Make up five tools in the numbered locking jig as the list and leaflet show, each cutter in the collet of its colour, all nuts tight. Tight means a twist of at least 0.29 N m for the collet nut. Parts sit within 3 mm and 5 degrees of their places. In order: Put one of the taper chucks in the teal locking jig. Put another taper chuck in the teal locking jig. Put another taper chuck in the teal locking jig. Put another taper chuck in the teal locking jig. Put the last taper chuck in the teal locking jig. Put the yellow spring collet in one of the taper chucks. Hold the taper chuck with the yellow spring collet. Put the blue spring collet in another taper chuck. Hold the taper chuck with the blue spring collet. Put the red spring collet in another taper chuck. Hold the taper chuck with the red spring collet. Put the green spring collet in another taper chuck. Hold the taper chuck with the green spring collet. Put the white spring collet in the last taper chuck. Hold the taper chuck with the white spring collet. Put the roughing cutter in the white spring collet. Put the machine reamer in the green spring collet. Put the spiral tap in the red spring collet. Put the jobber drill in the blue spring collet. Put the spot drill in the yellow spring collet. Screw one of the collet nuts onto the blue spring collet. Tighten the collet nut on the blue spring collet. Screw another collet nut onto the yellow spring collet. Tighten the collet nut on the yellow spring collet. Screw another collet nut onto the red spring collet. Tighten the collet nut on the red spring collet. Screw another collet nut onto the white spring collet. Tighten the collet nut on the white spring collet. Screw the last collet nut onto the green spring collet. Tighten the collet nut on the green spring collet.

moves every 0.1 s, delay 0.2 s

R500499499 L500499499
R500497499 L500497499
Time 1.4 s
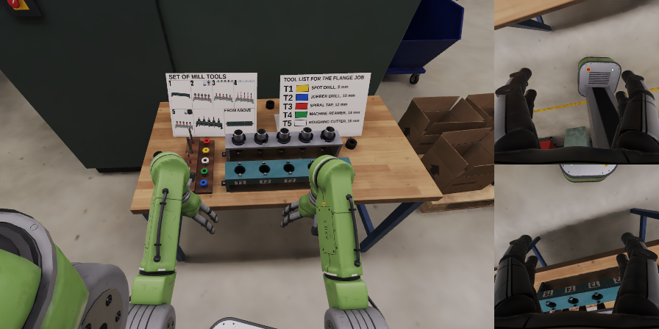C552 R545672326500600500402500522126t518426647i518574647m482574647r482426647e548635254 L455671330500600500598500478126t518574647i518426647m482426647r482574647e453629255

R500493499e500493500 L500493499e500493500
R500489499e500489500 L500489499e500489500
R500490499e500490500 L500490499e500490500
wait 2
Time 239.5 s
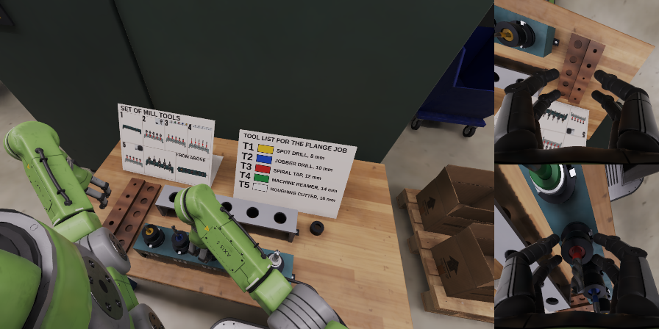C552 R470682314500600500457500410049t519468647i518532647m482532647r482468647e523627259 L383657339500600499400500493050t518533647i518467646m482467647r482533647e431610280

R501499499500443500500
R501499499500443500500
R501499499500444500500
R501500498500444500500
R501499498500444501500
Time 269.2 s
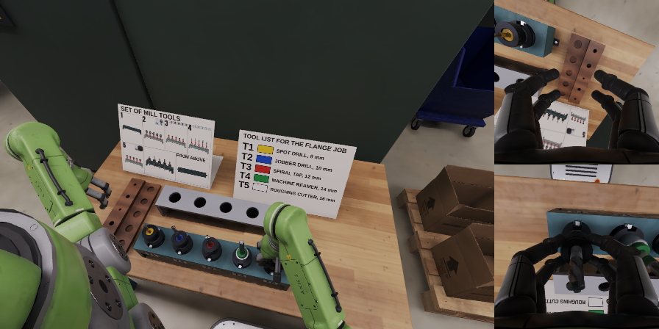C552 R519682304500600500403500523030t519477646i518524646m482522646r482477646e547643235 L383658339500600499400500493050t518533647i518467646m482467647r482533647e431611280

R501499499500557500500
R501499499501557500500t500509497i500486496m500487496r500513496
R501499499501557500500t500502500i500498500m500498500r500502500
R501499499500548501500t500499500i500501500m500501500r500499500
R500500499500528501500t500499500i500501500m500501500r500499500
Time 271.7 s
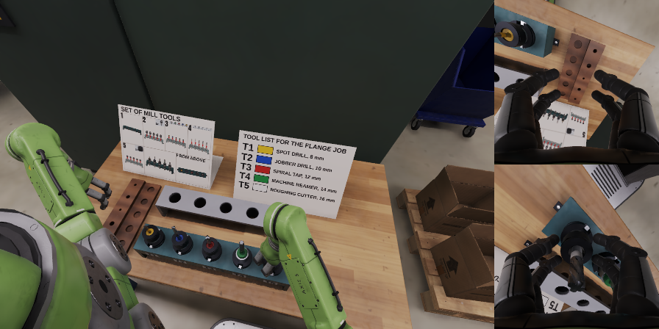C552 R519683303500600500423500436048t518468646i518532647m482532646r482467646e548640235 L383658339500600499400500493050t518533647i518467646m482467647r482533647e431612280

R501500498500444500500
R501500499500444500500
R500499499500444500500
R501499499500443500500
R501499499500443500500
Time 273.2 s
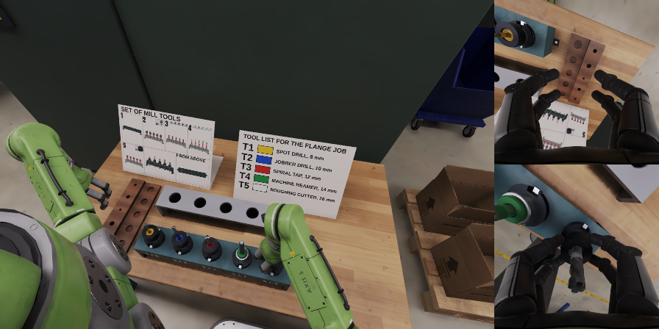C552 R519683304501600500589499546036t518474646i518526647m482526646r482473647e548628233 L383658339500600499400500493050t518533647i518467646m482467647r482533647e431612280

Rt500518493i500471488m500473489
R501499499500510500500
R501499499500531500500m500475490r500527489
R500499499500549500500
R500499499500556501500i500473489
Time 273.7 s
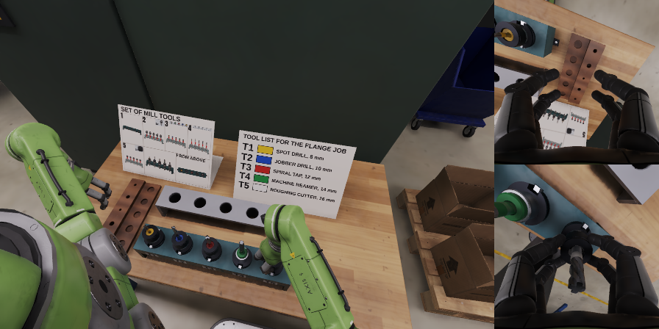C552 R519683303501600500592499539030t519477646i518523646m482522645r482476646e549628232 L383658339500600499400500493050t518533647i518467646m482467647r482533647e430612280

R501499499501557501500
R501499499501557500500
R500499499500556500500
R501499499500557500500
R501499499500557500500
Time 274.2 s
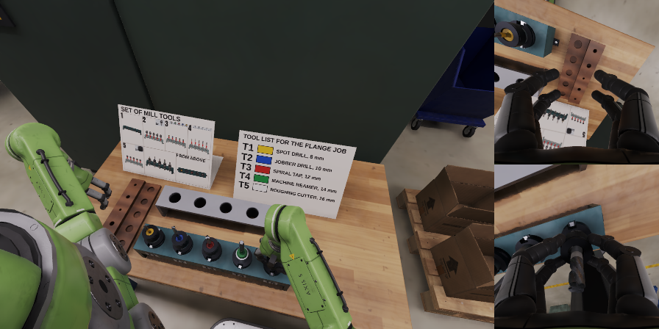C552 R519683303500600501583500445030t519478646i518523646m482522645r482477646e549632233 L383658339500600499400500493050t518533647i518467646m482467647r482533647e431612280

R501499499500557500500
R501499499501556500500
R501499499501556500500
R501499499500557500500t499516494m501476491r501526490
R501499499500557501500
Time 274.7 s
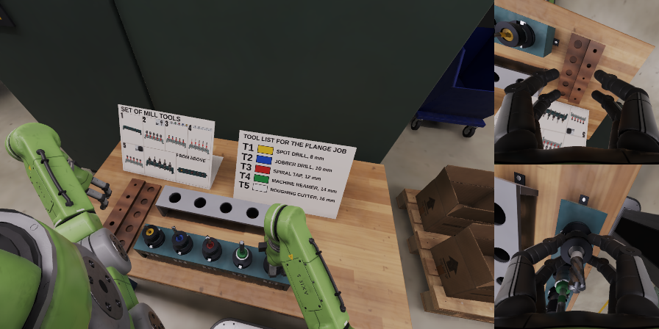C552 R519683303501600501499501400030t519478646i518523646m482522645r482477646e548636233 L383658339500600499400500493050t518533647i518467646m482467647r482533647e431612280

R501499499500557500500
R501499499500557500500
R501499499500557500500
R501499499501556500500
R501499499501557500500
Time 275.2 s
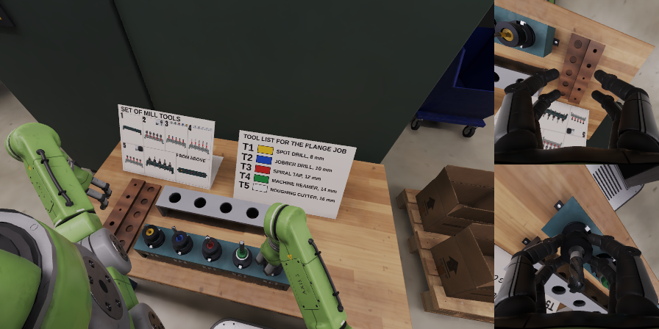C552 R519683303500600500415500448030t519478646i518523646m482522645r482477646e548640234 L383658339500600499400500493050t518533647i518467646m482467647r482533647e431612280

R501499499500557500500i501474489r501525490
R501499499500556500500
R501499499500557500500
R501499499500557500500
R501499499500557500500
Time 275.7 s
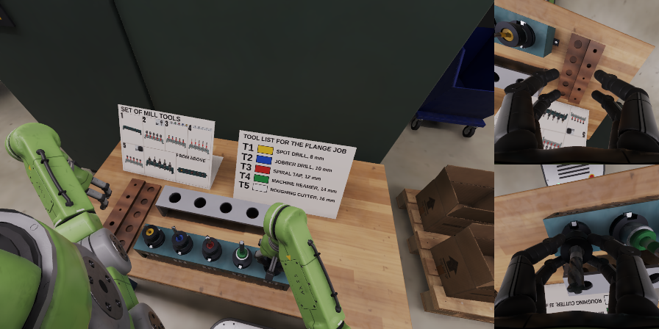C552 R519683303500600500410500543030t519478646i518523646m482522645r482477646e547643235 L383658339500600499400500493050t518533647i518467646m482467647r482533647e431612280

R501499499500556500500t499509497i501485495m501486495r501515495
R501499499501556500500t500501500i500498500m500499500r500502500
R501499499501547500500t500499500i500501500m500501500r500499500
R501499498500526500500t500499500i500501500m500502500r500499500
Rt500499500i500501500m500502500r500499500
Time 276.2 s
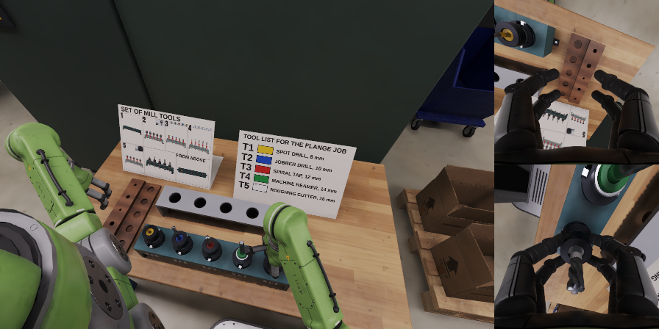C552 R519683304500600501487499599033t519476646i518524646m482523646r482475646e547646236 L383658339500600499400500493050t518533647i518467646m482467647r482533647e431612280

R500500499t500498500i500502500m500502500r500498500
Rt500494500i500506500m500506500r500494500
Rt499493500i500506500r500493500
R501500499500496500500t499496500r500496500
R501500499500478500500m500503500
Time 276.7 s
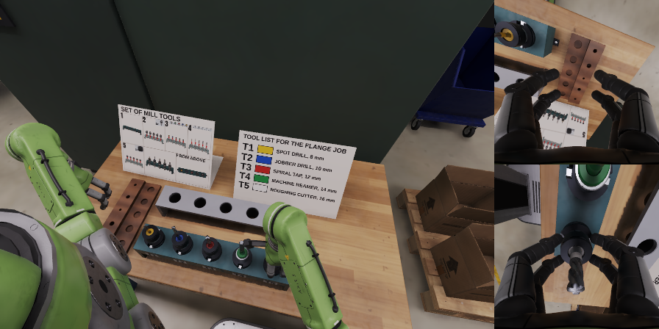C552 R519683304501600500501500600042t519471646i518529647m482528646r482471646e547646236 L383658339500600499400500493050t518533647i518467646m482467647r482533647e431612280

R501499498500457500500
R501499498500445500500
R501500499500444500500
R501500499500443500500
R501500499500444500500
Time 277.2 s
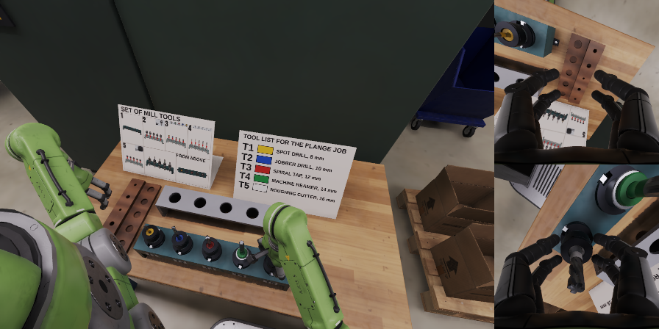C552 R519683303501600500445500583048t518468646i518532647m482532646r482468646e547645236 L383658339500600499400500493050t518533647i518467646m482467647r482533647e431612280

R500499499500443500500
R501500499500443500500
R500499499500443500500
R501499499500444500500
R501499498500444500500
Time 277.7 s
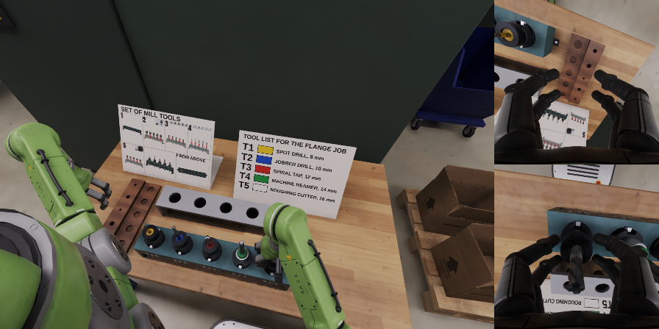C552 R519683304500600500400500498048t518468646i518532647m482532646r482468646e547643235 L383658339500600499400500493050t518533647i518467646m482467647r482533647e431612280

R501500499500443500500
R501500499500443500500e501490498
R501500499500444500500
R501499498500444500500
R500499498501443500500
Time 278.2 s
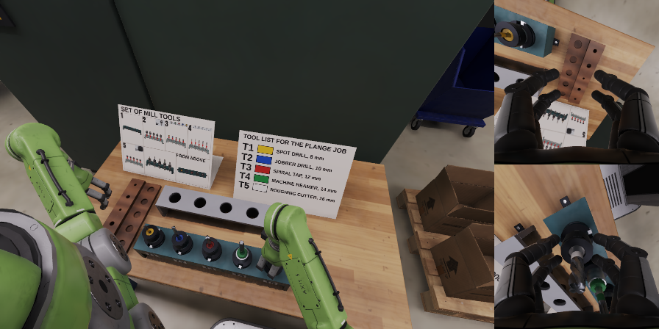C552 R519683304500600500448500415048t518468646i518532647m482532646r482468646e548639234 L383658339500600499400500493050t518533647i518467646m482467647r482533647e431612280

R501499499501443500500
R501500499500443500500
R501500499500444500500
R500500499500443500500
R501499499500443500500
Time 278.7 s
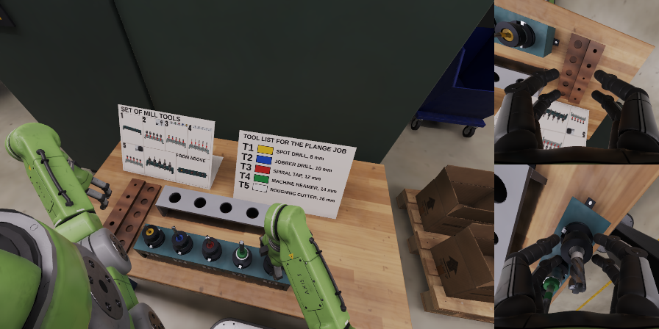C552 R519683304500600500544500410048t518468646i518532647m482532646r482468646e548635233 L383658339500600499400500493050t518533647i518467646m482467647r482533647e431612280

R501499499500443500500
R501500498500444500500
R501500499500443500500t500502500i500497500m500498500r500503500
R501500498500444500500t500508500i500492500m500492500r500508500
R501499499500447500500t500502500i500499500m500499500r500501500
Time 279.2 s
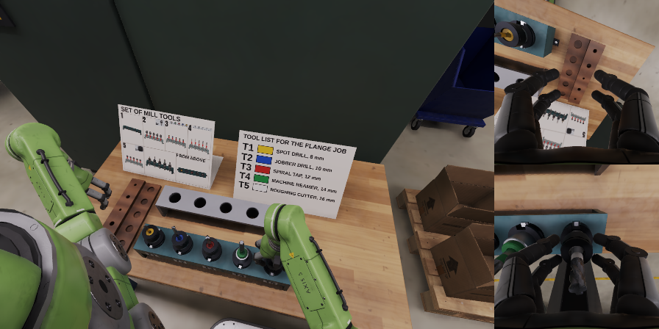C552 R519683303501600500599499489048t518468646i518532647m482532646r482468646e548631233 L383658339500600499400500493050t518533647i518467646m482467647r482533647e431612280

R501499499500466500500t500506499i500491498m500491499r500509498
R500499499500486501500t500513496i500480494m500481495r500519494
Rt500520493i500470489m500471490r500529489
Rt500518494m500474490r500528489
R501499499501504500500
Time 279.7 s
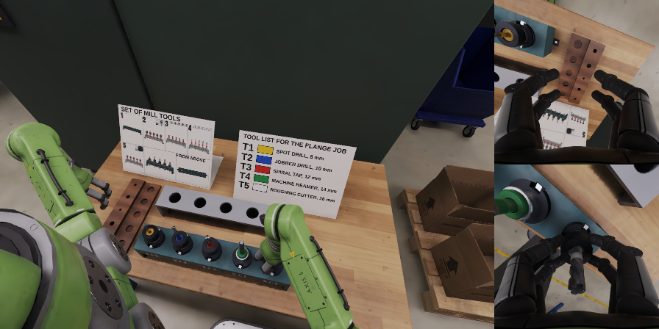C552 R519683304500600500588500548031t518477645i518524645m482524645r482476646e548629233 L383658339500600499400500493050t518533647i518467646m482467647r482533647e430612280

R501499499501523500500
R501499499500544500500
R501499499500556500500
R501499499500559500500
R500499499501559500500
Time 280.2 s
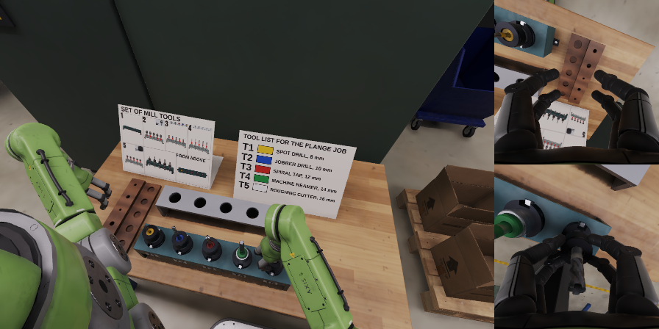C552 R519683304500600500600500509030t519478645i518523645m482523645r482476645e549630233 L383658339500600499400500493050t518533647i518467646m482467647r482533647e431612280

R500499499501559500500
R500499499500558500500
R500499499500558501500
R500499499500558500500
R500499499500559500500
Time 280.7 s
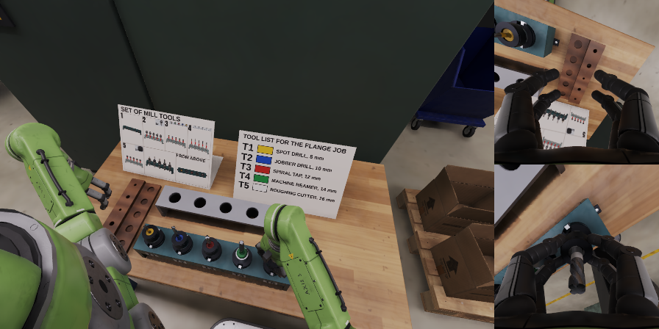C552 R519683304500600500558500419030t519478645i518523645m482523645r482476645e548634233 L383658339500600499400500493050t518533647i518467646m482467647r482533647e430612280

R500499499500559500500
R500499499501558500500
R500499499500558500500
R500499499500559500500
R501500500500559500500
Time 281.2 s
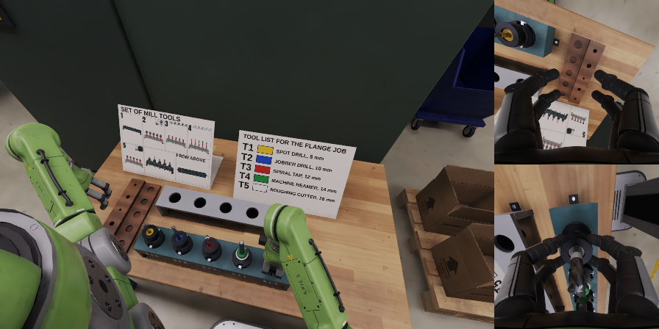C552 R519683303500600501460501408030t519478645i518523645m482523645r482476645e548638234 L383658339500600499400500493050t518533647i518467646m482467647r482533647e430612280

R501500499501558500500
R501499499501558500500
R501499500500559500500
R501500500500559501500
R501499499500558500500
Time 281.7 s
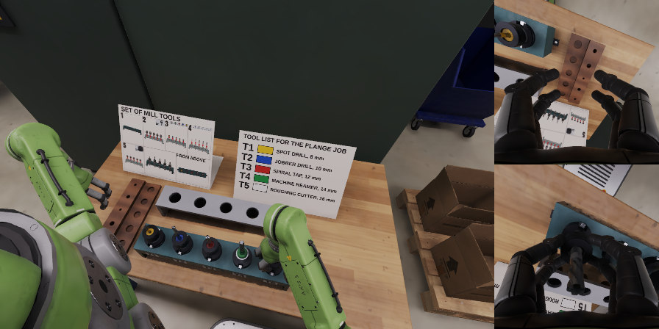C552 R519684304500600501403501477030t519478645i518523645m482523645r482476645e548642235 L383658339500600499400500492050t518533647i518467646m482467647r482533647e431612281

R501499499500558500500
R501500499500559500500
R501499499501559500500
R501500499501558500500
R501500499500551500500
